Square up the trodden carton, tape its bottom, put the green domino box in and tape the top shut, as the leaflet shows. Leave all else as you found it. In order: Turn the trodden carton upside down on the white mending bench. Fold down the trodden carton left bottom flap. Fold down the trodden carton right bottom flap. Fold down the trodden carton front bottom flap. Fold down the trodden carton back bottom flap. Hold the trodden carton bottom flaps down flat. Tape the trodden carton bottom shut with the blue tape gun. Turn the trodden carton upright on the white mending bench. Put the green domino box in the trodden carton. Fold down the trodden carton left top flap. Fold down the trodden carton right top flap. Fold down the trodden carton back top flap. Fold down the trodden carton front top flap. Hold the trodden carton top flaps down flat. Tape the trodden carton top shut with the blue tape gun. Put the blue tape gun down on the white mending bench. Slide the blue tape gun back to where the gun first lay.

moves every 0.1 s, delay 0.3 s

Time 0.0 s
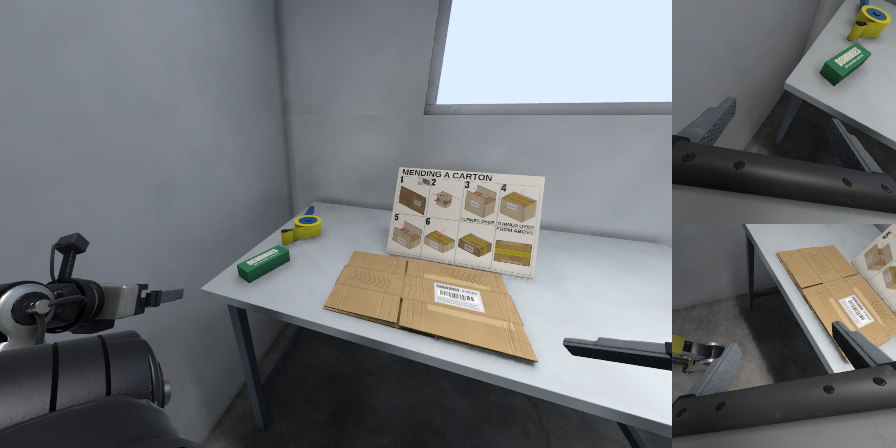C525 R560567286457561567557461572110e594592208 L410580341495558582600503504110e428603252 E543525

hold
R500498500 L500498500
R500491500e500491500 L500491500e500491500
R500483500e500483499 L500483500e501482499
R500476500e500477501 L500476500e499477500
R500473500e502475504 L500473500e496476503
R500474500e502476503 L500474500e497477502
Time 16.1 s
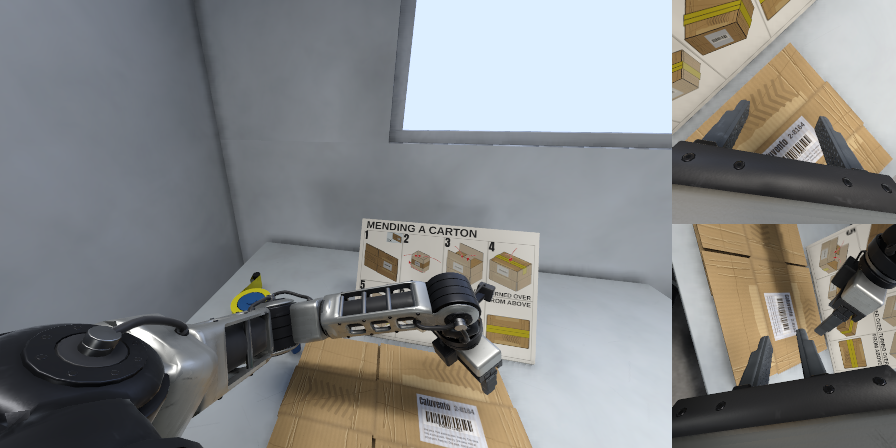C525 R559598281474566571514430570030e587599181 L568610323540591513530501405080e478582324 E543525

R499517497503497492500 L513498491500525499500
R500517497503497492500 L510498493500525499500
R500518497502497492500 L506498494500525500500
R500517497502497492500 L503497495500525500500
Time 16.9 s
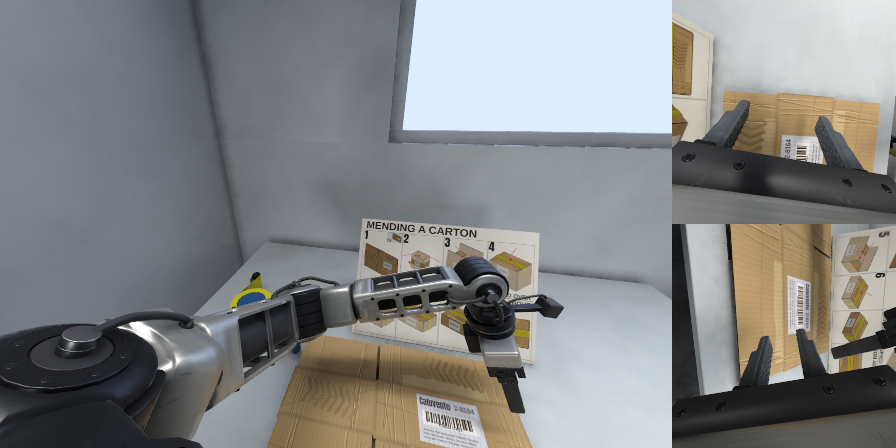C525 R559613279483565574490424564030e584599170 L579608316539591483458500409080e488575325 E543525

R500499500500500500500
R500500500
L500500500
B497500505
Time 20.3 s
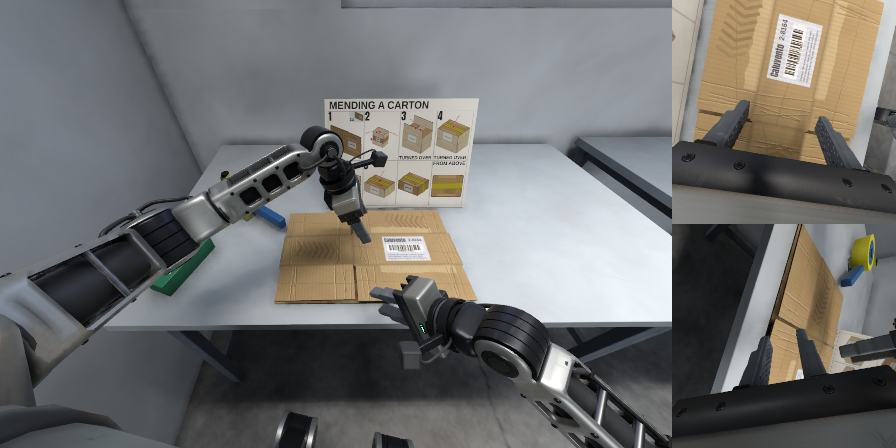C546 R522607303446564555455423546030e601591224 L518600345542591501501500400080e437567305 E510546

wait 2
R501499502502500499500
R502497506506499497500
R503494509510498495500
R505492513513497493500
R506489515516496491500e500500500
R507486518520495489500e500500499
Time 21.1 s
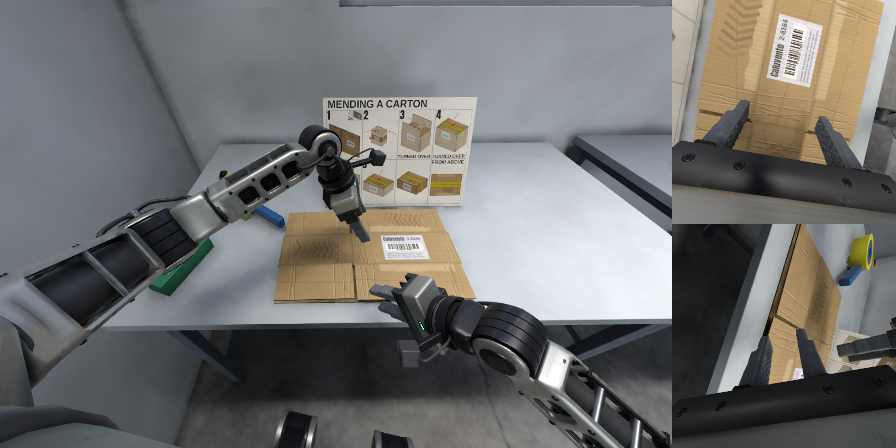C546 R522606305447563558452422541030e601591225 L518600345542591501501500400080e437567305 E510546

R507482519524495487500e500500499
R507478520527494484500e501499500
R506474520530493480500e501499500
R506470519533493477500e501499500
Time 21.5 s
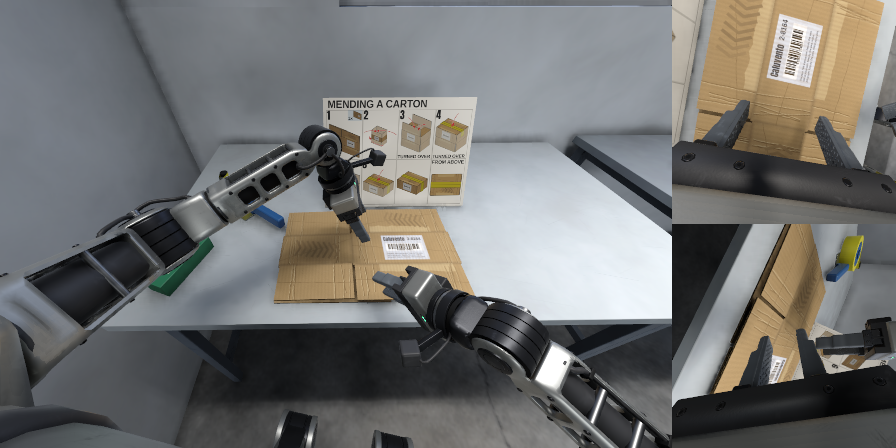C546 R525601312452553569439422517030e601590225 L518600345542591501501500400080e437567305 E510546

R505467516535493474500e501500500
R502464512537492471500e502500500
R499462508539492468500e501499500
R496461502541493465500
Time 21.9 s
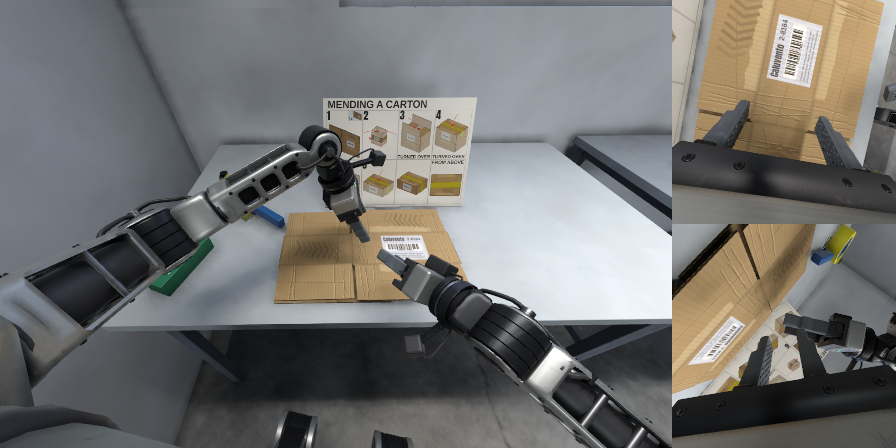C546 R527591319456535583421441483030e602590225 L518600345542591501501500400080e437567305 E510546

R492462497543494462500
R487464491544494460500
R483468486545495458500
R479473481546496456500
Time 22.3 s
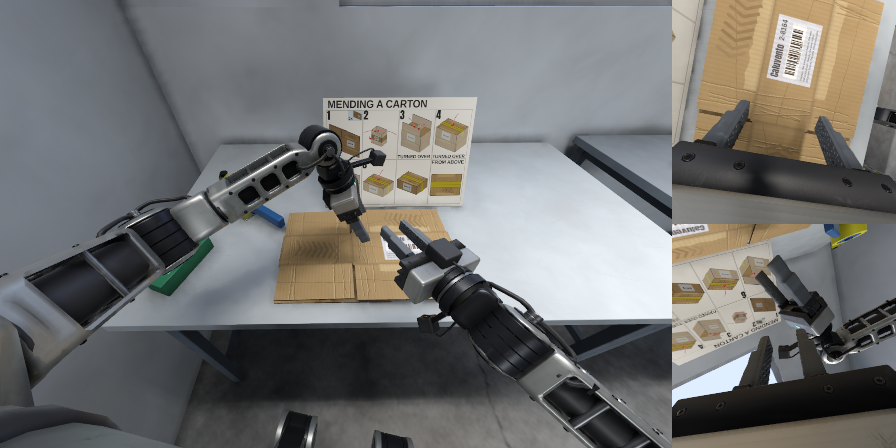C546 R526573322455501589412511455030e603589226 L518600345542591501501500400080e437567305 E510546

R476481477547497455500
R474489474548497454500
R473499472548497454500
R474508472548496454500e499501499
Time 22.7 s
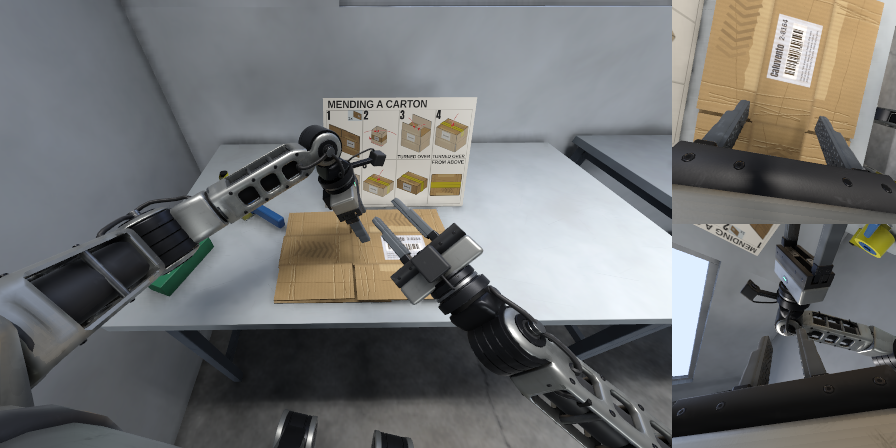C546 R520562317443479579439576476030e604588226 L518600345542591501501500400080e437567305 E510546

R476517474548496454500e501500500
R480525477547496455500e502499501
R484532480546495456500e501499501
R489537484544494456500e502498501
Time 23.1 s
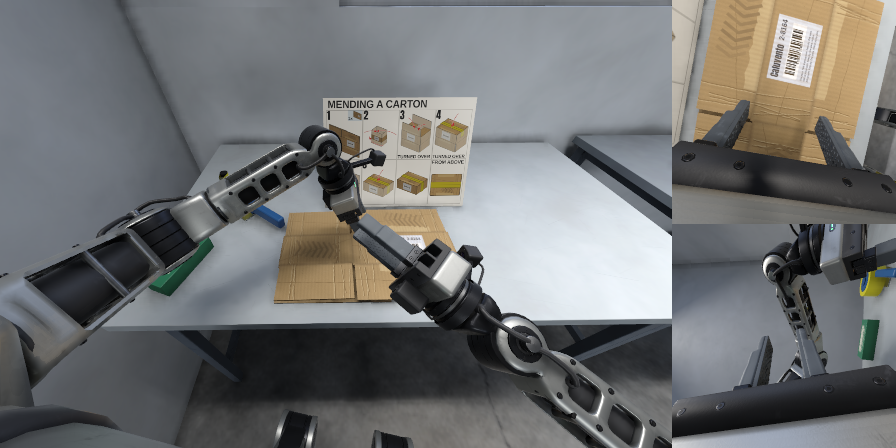C546 R509561305423476559501592539030e604588226 L518600345542591501501500400080e437567305 E510546

R495540489542494457500e502498502
R501542494540493459500e502498501
R506542498537492460500e502498501
R511539501534492462500e502498502
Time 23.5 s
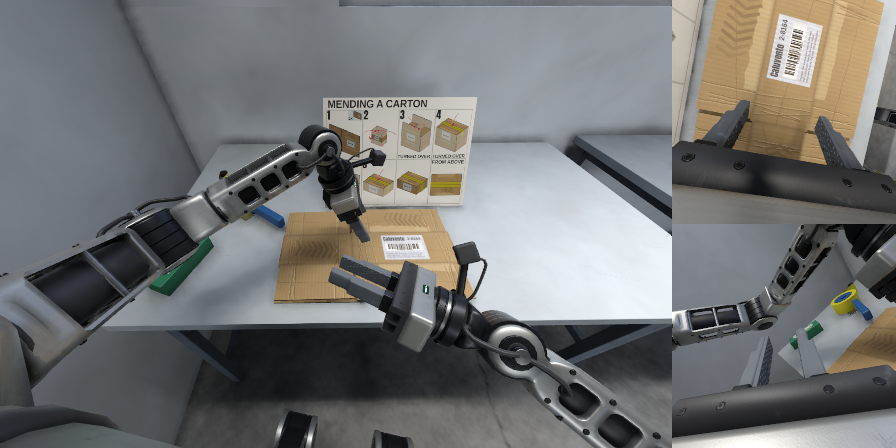C546 R501576296409502541541520589030e605587226 L518600345542591501501500400080e437567305 E510546

R515536504530492464500e502499501
R518533507527492466500e501499501
R520529509524492468500e501499501
R521525509521493471500e501499501
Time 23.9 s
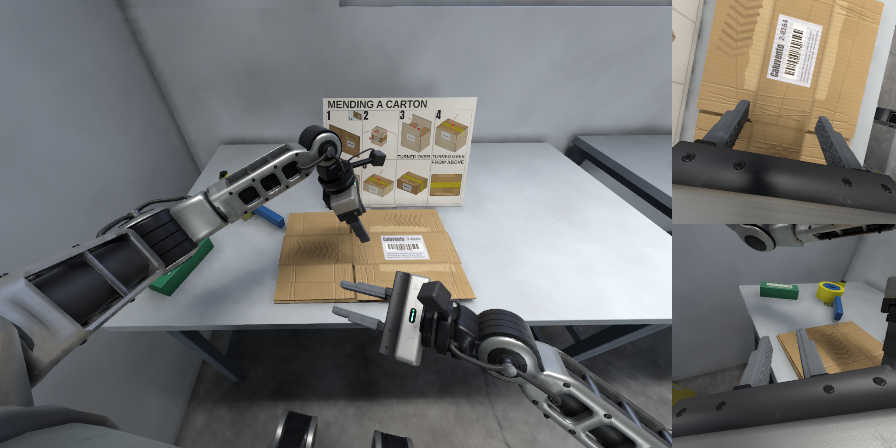C546 R504591295413529540526458587030e606587227 L518600345542591501501500400080e437567305 E510546

R521521509518494474500e501499501
R520517508515495477500e500499501
R518513508512496480500e500500501
R515509506509496484500e499500501
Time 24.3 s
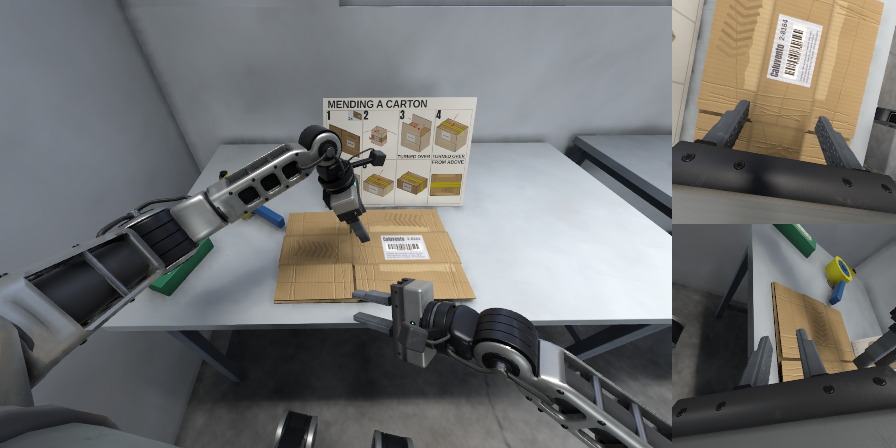C546 R512604299427551546489426566030e606586227 L518600345542591501501500400080e437567305 E510546

R511506505507497488500
R508504504505498491500
R505503502
hold
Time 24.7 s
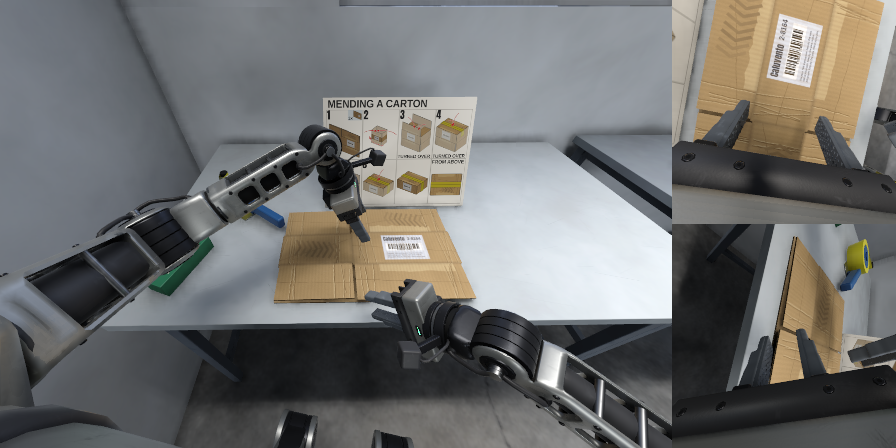C546 R520610302442562552459422548030e607586227 L518600345542591501501500400080e437567305 E510546

hold
R499500501 L500503500
R498504503500501499500 L499514499
R497508505 L498527499
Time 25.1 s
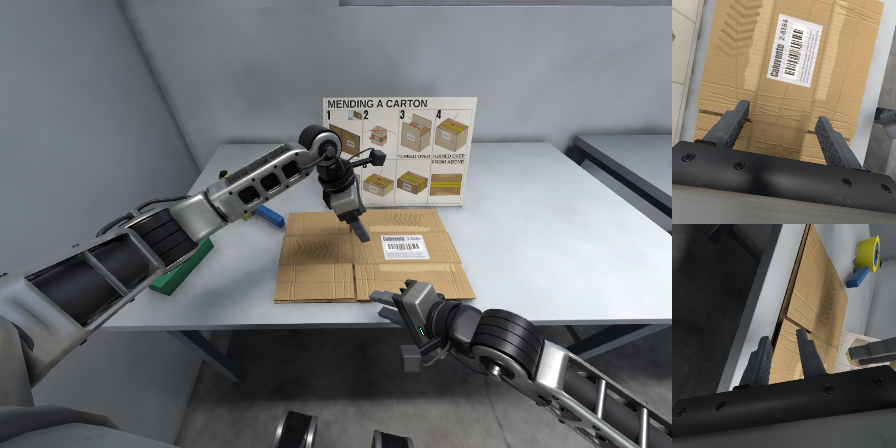C546 R522611303445564554454423545030e607585227 L518600345542591501501500400080e437567305 E510546

R498510505 L498533499
R499511506 L499531500
R500511507 L500526500
R500509507 L500520500
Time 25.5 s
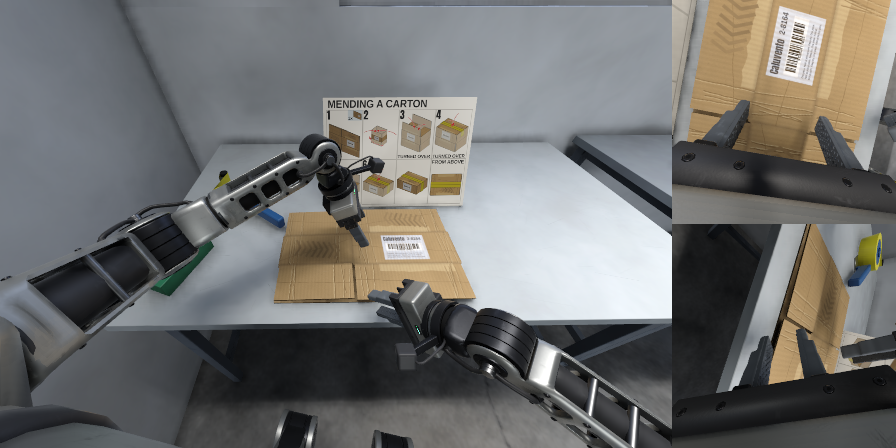C546 R521613304446565554454424545030e605587228 L518607345542591501501500400080e437570303 E510546

R500506507 L501513499
R500503507 L500508500
R500501507
R500500508
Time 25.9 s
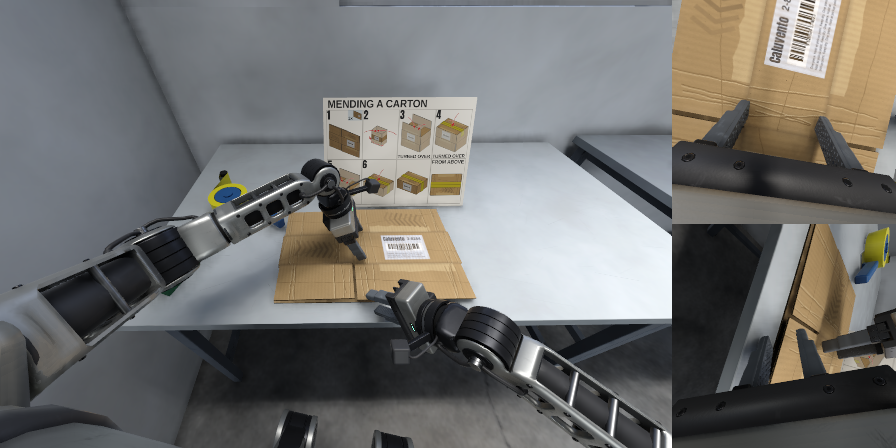C546 R521617307446565554454424545030e604588229 L518617345542591501501500400080e437573301 E510546

R500498507
R500495505
R500491505 L500506499
R500488505501501501500
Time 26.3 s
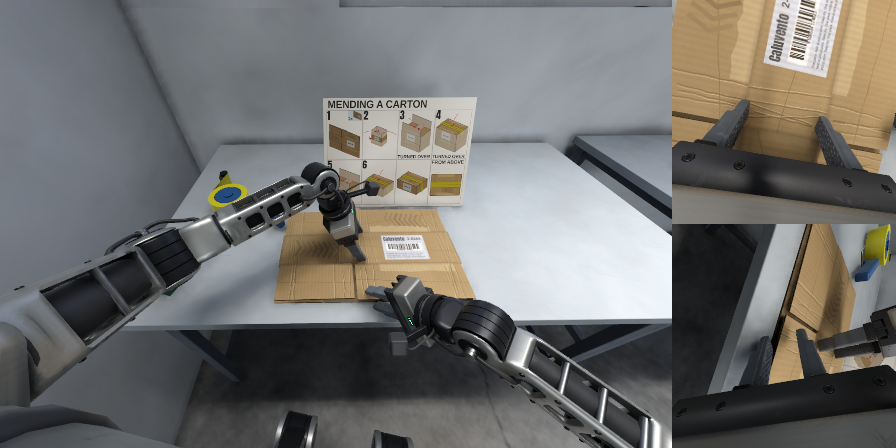C546 R521617310446565554454424546030e604588232 L518618345543590501501500400080e437573301 E510546

R501485507502505506500
R503483509503509511500
R503481510504511514500
R503480512504513516500
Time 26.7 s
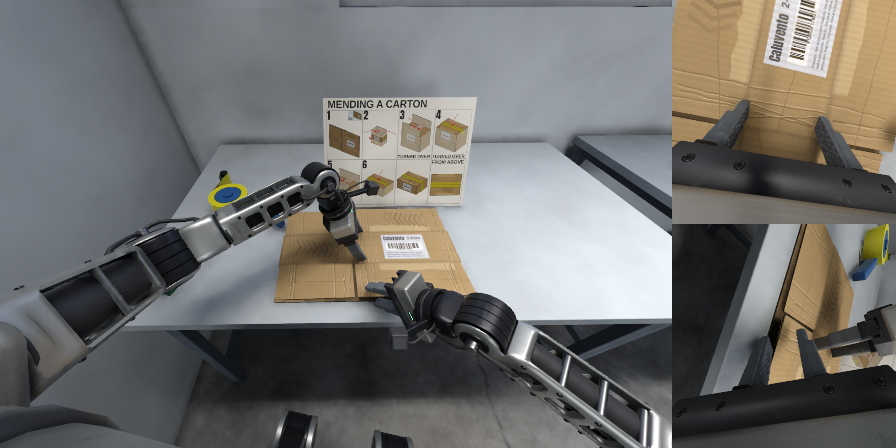C546 R521615310446565553454424546031e604587233 L518618346543590501502500400080e437573301 E510546

R502481514504515518500
R502487516504514517500 L500506496499500501500
R502495517503510512500
R501502518503505506500
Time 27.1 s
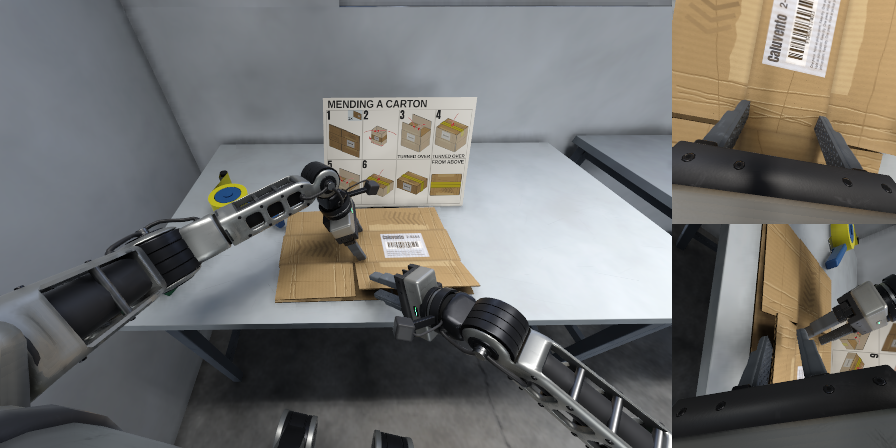C546 R522607313444552565480416550031e601591225 L518618346543590501502501400079e437573301 E510546

R500506518
R500506517
R500503511
hold
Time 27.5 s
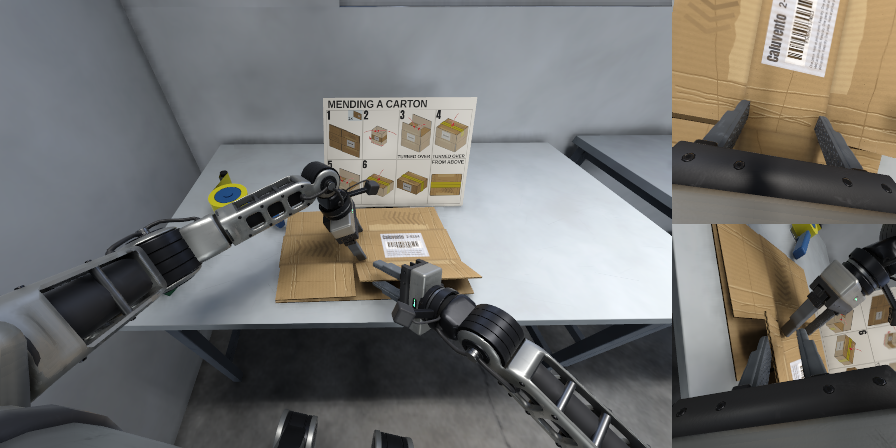C546 R523607319445542572498413550031e596594224 L518618346543590501502500400079e437573301 E510546

hold
hold
R500499502498501500469
R500501501495501500500
